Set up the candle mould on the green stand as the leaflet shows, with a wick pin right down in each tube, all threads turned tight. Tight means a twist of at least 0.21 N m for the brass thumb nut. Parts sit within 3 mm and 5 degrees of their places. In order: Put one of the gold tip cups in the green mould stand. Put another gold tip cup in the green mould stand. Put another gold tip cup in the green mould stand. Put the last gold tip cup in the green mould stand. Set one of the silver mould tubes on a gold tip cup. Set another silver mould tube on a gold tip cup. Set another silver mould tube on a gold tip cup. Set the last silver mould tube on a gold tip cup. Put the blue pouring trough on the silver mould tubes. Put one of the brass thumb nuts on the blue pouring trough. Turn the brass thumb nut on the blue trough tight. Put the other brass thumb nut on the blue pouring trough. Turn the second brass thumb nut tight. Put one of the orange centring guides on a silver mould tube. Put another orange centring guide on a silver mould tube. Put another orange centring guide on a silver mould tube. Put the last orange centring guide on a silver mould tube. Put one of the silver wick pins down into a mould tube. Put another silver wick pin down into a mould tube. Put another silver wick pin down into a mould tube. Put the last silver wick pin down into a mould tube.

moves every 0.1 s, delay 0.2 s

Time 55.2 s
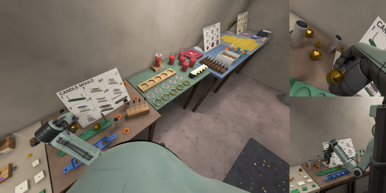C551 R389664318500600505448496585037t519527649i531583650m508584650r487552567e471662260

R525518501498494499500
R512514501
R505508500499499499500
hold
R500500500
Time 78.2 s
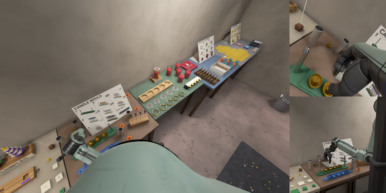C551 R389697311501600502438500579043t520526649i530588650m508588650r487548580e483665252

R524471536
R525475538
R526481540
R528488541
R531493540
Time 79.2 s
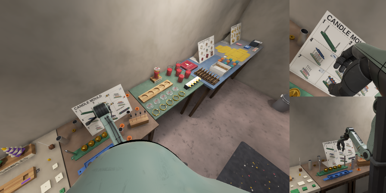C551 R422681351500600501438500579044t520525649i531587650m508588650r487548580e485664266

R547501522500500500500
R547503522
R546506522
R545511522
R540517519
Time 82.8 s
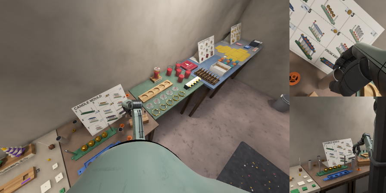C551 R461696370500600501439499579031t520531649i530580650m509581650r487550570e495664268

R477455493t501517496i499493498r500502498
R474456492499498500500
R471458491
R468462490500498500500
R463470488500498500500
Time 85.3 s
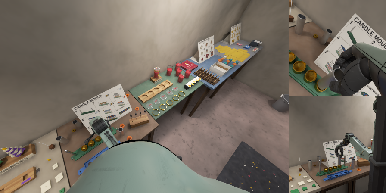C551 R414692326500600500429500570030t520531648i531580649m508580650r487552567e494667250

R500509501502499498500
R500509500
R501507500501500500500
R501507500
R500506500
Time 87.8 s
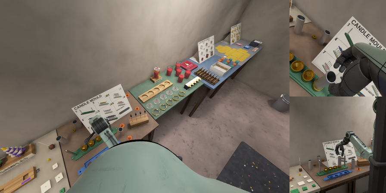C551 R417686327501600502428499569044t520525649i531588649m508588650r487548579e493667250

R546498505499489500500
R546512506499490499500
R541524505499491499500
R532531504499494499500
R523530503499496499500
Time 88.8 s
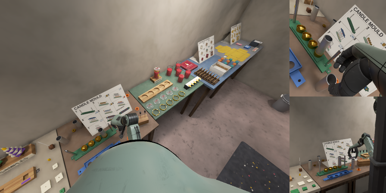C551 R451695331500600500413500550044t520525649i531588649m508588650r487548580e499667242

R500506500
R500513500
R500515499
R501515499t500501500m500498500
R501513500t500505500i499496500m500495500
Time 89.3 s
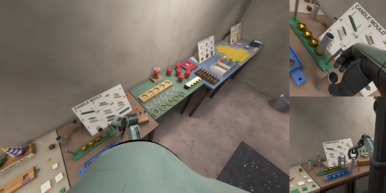C551 R451700331500600500413500550044t520525649i531588649m508588650r487548580e499667240

R500510500m500495500
R500506500t500504500m500495500
R500502500t500504500i500497500m500495500
Ri500497501m500495500
Rt500499500i500497500m500500499
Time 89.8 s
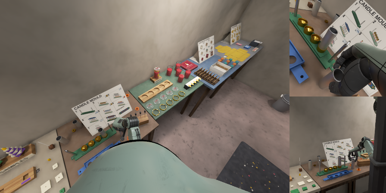C551 R452705331500600500413500550035t520529649i530584649m508582650r487548580e499667239

Ri500496500
Ri500494500
Rt500506499i500499500m500497500
Rt501513498i500497499m500494499r500500497
Rt501519496i499495498m500492498r500500496
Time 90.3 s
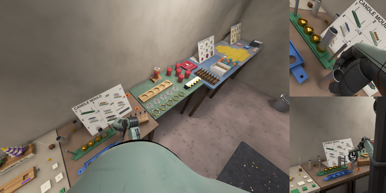C551 R452705331500600500413500550034t520528649i531579650m508582649r487548580e499667239

Rt501513497i499495498m500493498
R500499500i499494498r500500496
R500491500m500492498
R499481500r500500497
R496470499i499494499r500501497
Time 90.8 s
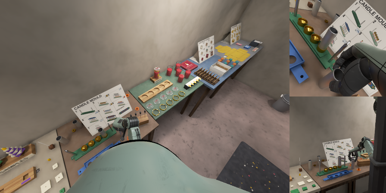C551 R452704331500600500413500550030t520531648i531580650m508581650r487548575e499667239

R493461498t500513497r500501497
R488454497t500515497i499493499m500492497r500501497
R484451496500501500500t501517496i499492498m500491497r500501497
R480450495t501518496
R477451494499501500500r500501498
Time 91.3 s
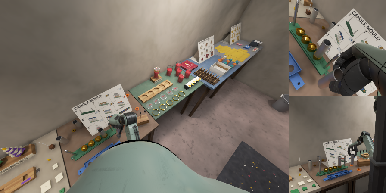C551 R448684330500600500413500550030t520531649i531580650m508580650r487550570e497667247

R472454493499502500500r500502499
R467461492499503500500
R459476490499503500500
R451491488500504500500
R448499486500504500500
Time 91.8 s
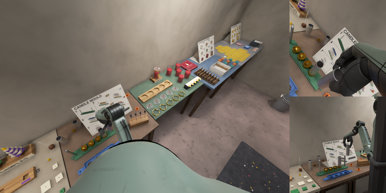C551 R435662326501600500415501553030t520531649i531580650m508580650r487552568e490665260

R449503486500504501500m500490496
R456515488500503501500
R465528491500502501500
R481542495
R495550499500501501500
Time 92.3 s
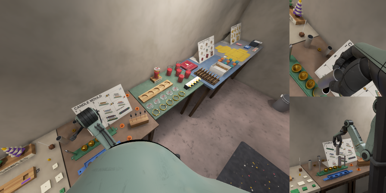C551 R406664319502600500420502560030t520531649i531580650m508580650r487552568e480664261

R501548500
R502542500
R501531500
R501521500
R501511500
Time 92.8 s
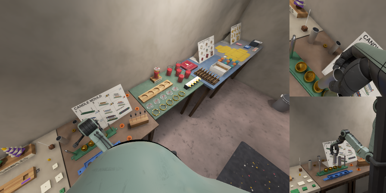C551 R403688318502600499420502561030t520531649i531580650m508580650r487552568e488666253

hold
hold
R502504500501500500500
R502509500502500499500
R501509500
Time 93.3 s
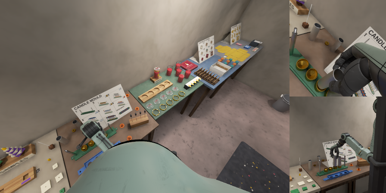C551 R403692318501600500420501561030t520531649i531580650m508580650r487552568e490666251

R500507500
R501507500
R500506500
R500503500
hold
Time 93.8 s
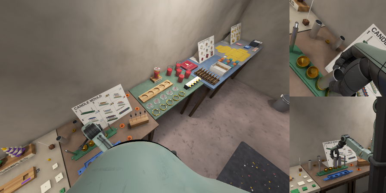C551 R404697318502600501420501561030t520531649i531580650m508580650r487552568e492666250

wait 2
Rt500509498i500496499m500495498
R500500500t501500500i500499500m500499500
Rt500499500i500501500m500501500
hold
R500500500t499500500i500501500m500501500
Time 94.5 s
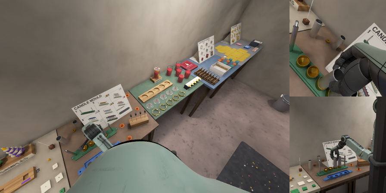C551 R404697318502600501420501561031t520530649i531580650m509580650r487552568e492666250

Rt500499500i500501500m500501500
Rt500495500i500505500m500505500r500500501
Rt500494500i500507500m500508500r500498505
Rt499496500i500505500m500505500r500499506
Rt499499500r500499506
R500496500r500499506
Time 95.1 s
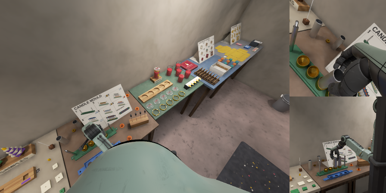C551 R404697318502600501420501561045t520524649i531587650m509588650r487551572e492666250

R500488500r500498505
R499481500t500501500r500498504
R497477499
R488477496
R472481491501502499500r500500501
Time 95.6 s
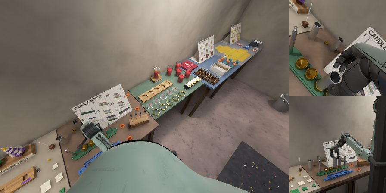C551 R403691318502600501420501561045t520524649i531588650m509588650r487549579e490666251

R459488487501504499500
R452494484502504498500
R451497484502504498500
R450499486502505499500
R452500495503505499500
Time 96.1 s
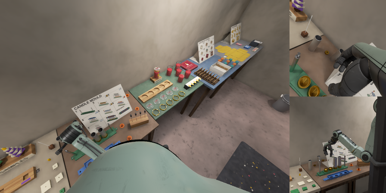C551 R382684311505600504424501566044t520525649i531588650m509588650r487548580e474663257

R455499511503505498500
R461499527503506498500
R471500540503506499500
R481500547502505499500
R487499550502504499500
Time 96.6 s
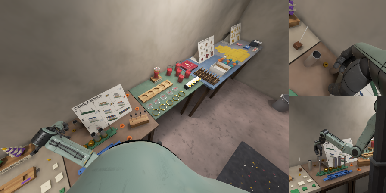C551 R360684317510599508431501573044t520525649i531588650m509588650r487548580e456656262

R490499549503504500500
R492500544502504500500
R494500535502503500500
R496500525502502500500
R498500515
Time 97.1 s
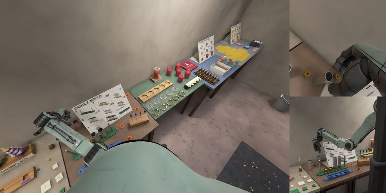C551 R353683343514599510438501578044t520525649i531588650m509588650r487548580e441644276

R500500507
hold
hold
hold
R501504500e500504500
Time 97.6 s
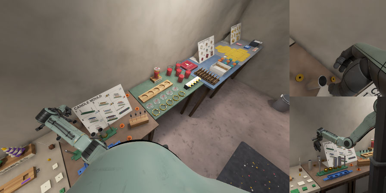C551 R352683347514599511439500579044t520525649i531588650m509588650r487548580e440642278

R501512500e500512500
R500520500e500519500
R500523500e500521500
R500522500e500520500
R500517500e499519500
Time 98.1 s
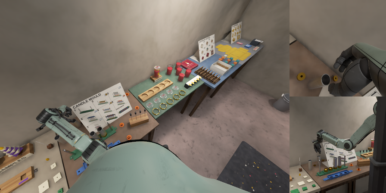C551 R352684347513599511438500579044t520525649i531588650m509588650r487548580e440641278

R500509500e499513500
hold
R500499500
hold
hold
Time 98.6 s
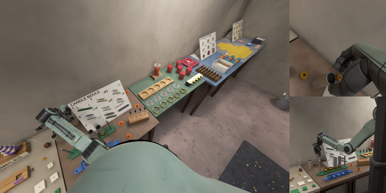C551 R352683347513599511438500579044t520525649i531588650m509588650r487548580e440642278

R501506500
R501513499
R501516499
R500515499t500503500i500498500m500498500
R500513500t500506500i500495500m500495500
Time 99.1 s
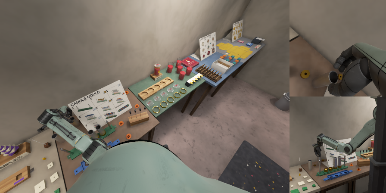C551 R352687347514599511438500579044t520525649i531588650m509588650r487548580e441643278

R500511500m500495500
R501506500t500505500i500495500m500494500
Rt500505500i500495500m500494500
Rt500500499i500495500m500499500
Rt500505499i499498500m500498499
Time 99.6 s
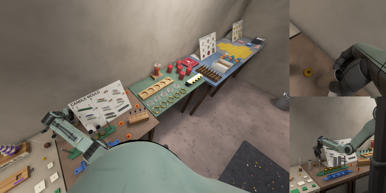C551 R353693347513599511438500579033t520530649i531582650m509582650r487548580e441643277

Rt501512497i499496499m499495498r500500497
Rt501519495i499494498m499492497r500500496
R500500500t501516496m499493497
Rt501516496i499492498m500492497r500500496
hold
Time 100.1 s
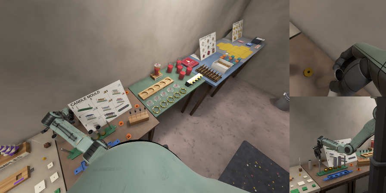C551 R353693347513599511438500579030t520532648i531581650m508581650r487548577e442644277

Rt501516496r500500497
R500498500t501517496i499491498m500491497r500501497
R500491499r500501497
R501482496r500501497
R505474486500499500500t502518495r500501497
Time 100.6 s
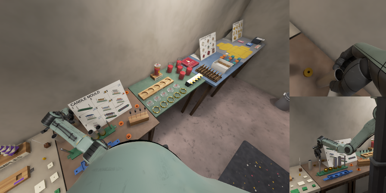C551 R353691347513599511438500579030t519532648i531580650m508581650r487549571e442643277

R509470475500497500500
R511469466500496499500
R513472459500496499500r500502499
R516480454500494499500
R521488453500493499500
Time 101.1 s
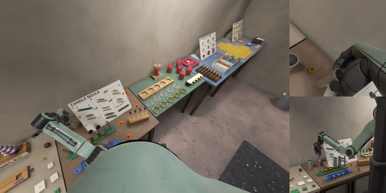C551 R357676332512598512434499575030t520532648i531580650m508581650r487551568e446649270

R532495461499493499500
R543499471499492500500
R550501479499492500500
R552503484499494499500
R546508488500495499500
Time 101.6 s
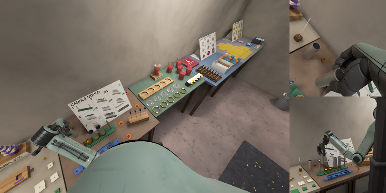C551 R373673314510598515425497566030t520532648i532580650m508581650r487552568e460658261

R537512491500496499500
R522515494
R509515498499499499500
R502510500
hold
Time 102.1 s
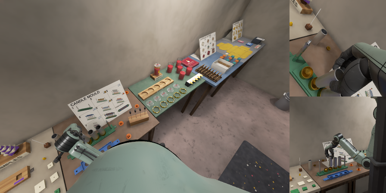C551 R392679309509598515420498560030t520532648i532580650m508581650r487552568e481665253

hold
hold
R500504500499500501500
R500508500498500502500
R500509500
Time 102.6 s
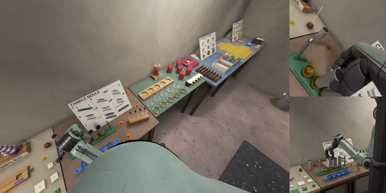C551 R392680309509599515420498560030t520532648i532580650m508581650r487552568e481665253

R500507500t502517496i498490497
R501507500
R501506500
R500504500
R500501500
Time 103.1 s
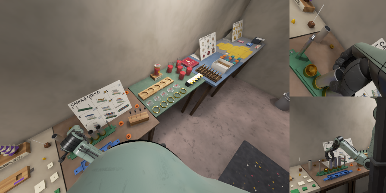C551 R393685309508599513420498560030t519532649i531580650m508581650r487552568e484666252

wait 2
Rt501509498i499496499m500496499
R500500500t500499500i500499500m500499500
Ri500501500m500501500
hold
Rt500500499i500501500m500501500
Rt500499500i500501500m500501500
Rt500495500i500505500m500505500r500500501
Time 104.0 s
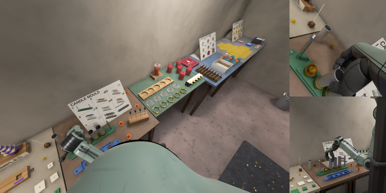C551 R392685309508599513420498560034t519529648i531582650m508582650r487552568e484666252

Rt500494501i500506500m500507500r500498505
Rt500496500m500505500r500499506
Rm500501500r500499506
R500496500r500499506
R500488500r500498505
R499480500r500498504
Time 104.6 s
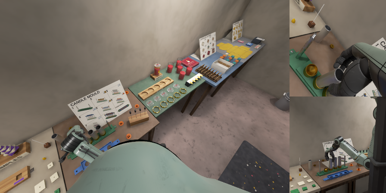C551 R392684309508599513420498560045t519524649i531588650m508588650r487550575e484666252

R496476500
R485477502499499500500
R468483504498498501500r500500501
R455490505497497501500
R449496505496497502500
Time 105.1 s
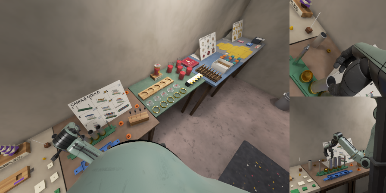C551 R387674309507599512420498559044t519524648i531588650m508588650r487548579e477664255

R447499505496496503500
R447500505496496503500
R448503505496496503500
R449510505496496503500
R453516504497497503500
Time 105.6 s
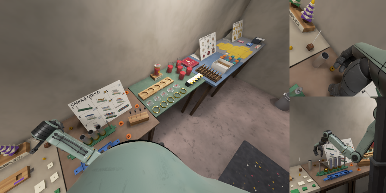C551 R359672312504600505416501554044t519524648i531588650m508588650r487548580e456656264

R460519504498498503500
R471519503499498503500
R482516502
R492512501500500502500
R497506500
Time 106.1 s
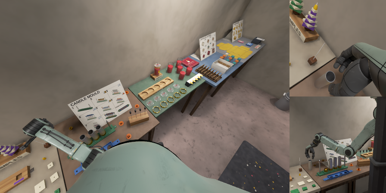C551 R338681313501600500413501549044t519524648i531588650m508588650r487548580e442647269

R500502500500500501500
hold
hold
R501506500
R501512500
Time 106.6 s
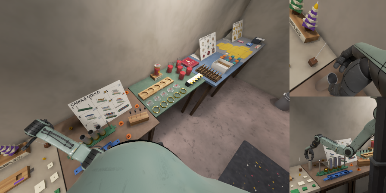C551 R336684314500600500413500549044t519524648i531588650m508588650r487548580e442646269

R500515500
R500515500t500501500i499498500m500498500
R501514500t500505500i499495500m500495500
R501510500m500495500
R500505500t500504500i500495500m500495500
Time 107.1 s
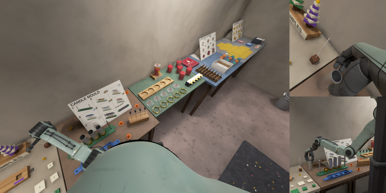C551 R336690314500600500413500549043t519525648i531587650m508587650r487548580e443647269

R500502500t500504500i500495500m500495500
Ri500495500m500495500
Rt500499500i500498500m500500499
Rt501506499i500498499m500497499r500500499
Rt501513497i499495498m500495498r500500496
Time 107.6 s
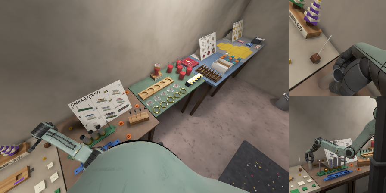C551 R336692314500600500413500549033t519529649i531580650m508580650r487548580e443648269

Rt502519496i499492498m499492498
Rm499492497r500500496
R500500500i499491498m500491497r500500497
Rm500491497r500500497
R500499500r500500497
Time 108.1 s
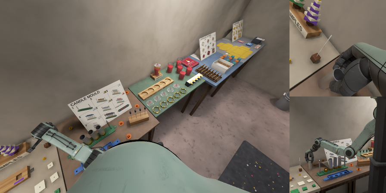C551 R336693314500600500413500549030t520531648i531580650m508580650r487549575e443648269

R501492500t501517496r500501497
R503482499
R511473497r500501497
R520468494
R530466492r500501497
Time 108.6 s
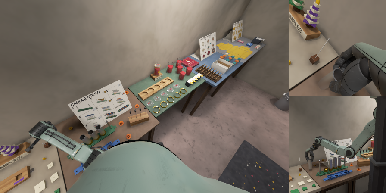C551 R339686313500600500413500550030t519531649i531580650m508580650r487550571e444648268

R538469490
R544480488
R548491486r500501499
R550500485
R549505486
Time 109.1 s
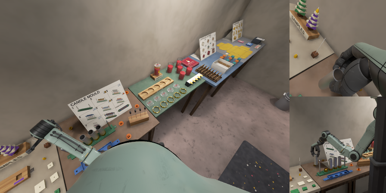C551 R357673308499600501413499550030t519531649i531580650m508580650r487551568e454654265

R544509488
R537512490499500498500
R523513494
R510513497
R502508499
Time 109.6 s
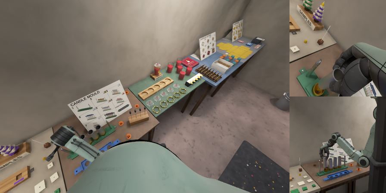C551 R380677301500600500413500550030t519531649i531580650m508580650r487551567e473663257

R500503500
hold
hold
R501504500
R501508499499500500500
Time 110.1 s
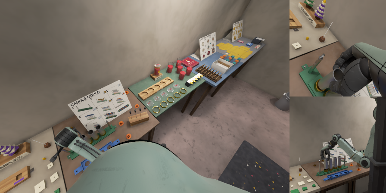C551 R381680301500600500413500550030t519531649i531580650m508580650r487551567e477664256

R501509499
R500507500
R500507500
R500506500
R500504500
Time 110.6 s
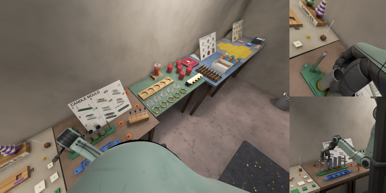C551 R382683301501600499413501550030t519531649i531580650m508580650r487551567e478664255

R501501500
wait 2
Rt501513497i499493498m500494498
R500500500t500504499i500498499m500498499
Rt500499500i500501500m500501500
hold
Ri500501500m500501500
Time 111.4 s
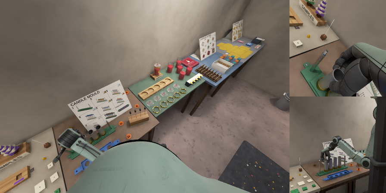C551 R382685301500600499413501550033t519529649i531581650m508581650r487551567e479665255

Rt500499500i500501500m500501500
Rt500497500i500503500m500503500
Rt500494500i500506500m500507500r500499504
Rt500495500m500506500r500499506
Rt500498500r500499507
Rr500499507
R500494500r500499506
R500486500r500499505
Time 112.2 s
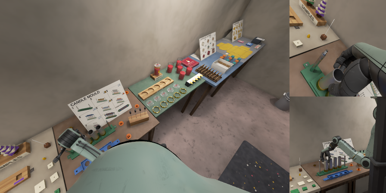C551 R382685301501600499413501550045t519524649i531588650m508588650r487550573e479665255

R501479500t500496500i500504500m500503500
R504475499500501500500t500493500i500507500m500507500r500499501
R515478494500504500500t500490500i500510500m500510500
R531485487500509500500t500490500i500510500m500510500
R542492483500514500500
